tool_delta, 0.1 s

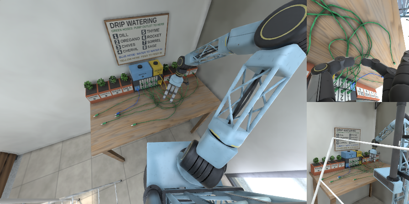R 151 675 601, -24 96 -14, -35 -22 -91, 16, tips 0 -21 158, 30 125 157, 0 19 160, -30 124 158. Base. Head -2 54. Camera 1605, 0 81 59, 100 0 0

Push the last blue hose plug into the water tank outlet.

R457549519499503482501t500500500i500499500m500500500r500501499 B500500500
